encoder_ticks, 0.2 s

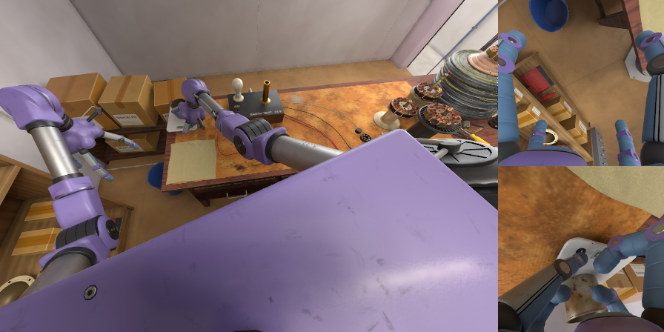R joints 51 -14 31 25 -76 -23, 799 -3 34, 28 27 -92, 55 74 39, 13, tips 0 2 178, 34 0 132, 0 35 132, -34 0 132. L joints 36 12 81 119 161 -163, 648 351 166, 0 0 -100, 0 -100 0, 195, tips 0 110 179, 110 0 179, 0 -110 179, -110 0 179. Camera 78 -27 750, 42 -20 -88, -42 -91 0
2630,1884,2406,2338,1186,1788,13,0,2,178,34,0,132,0,35,132,-34,0,132,2455,2180,2975,3405,3878,190,195,0,110,179,110,0,179,0,-110,179,-110,0,179

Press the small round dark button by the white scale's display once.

2612,1879,2477,2358,1115,1820,21,0,-6,182,34,0,132,0,34,132,-35,0,132,2455,2180,2975,3405,3878,190,195,0,110,179,110,0,179,0,-110,179,-110,0,179
